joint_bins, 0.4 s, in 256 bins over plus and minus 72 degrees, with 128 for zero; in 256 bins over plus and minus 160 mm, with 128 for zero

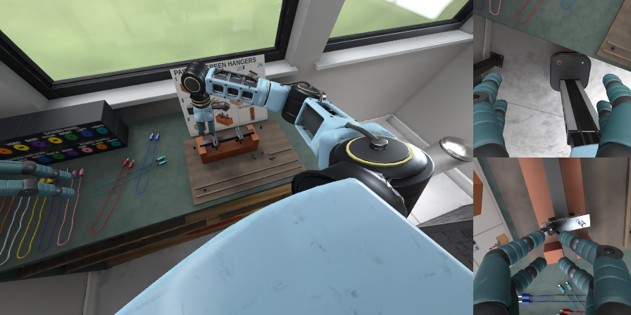R joints 62 39 -63 89 68 -98 -105, 518 -200 148, 0 0 -100, -85 53 0, 14, tips 19 -15 131, 19 15 131, -19 15 131, -19 -15 131. L joints 134 58 -105 121 -59 98 -28, 361 199 379, 0 0 -100, 0 -100 0, 112, tips 19 66 131, 19 -66 131, -19 -66 131, -19 66 131. Torso joints 745. Base. Head -36 58. Camera 109 -40 630, 42 -31 -85, -59 -81 0

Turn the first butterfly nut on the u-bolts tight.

128 130 123 130 129 132 94 32 128 128 128 128 128 128 128 128 128 128 128 128 128 128 128 128 128 128 128 255 128 128 128 128 128 128 128 128 128 128 128 128 128 128 128 128 128 128
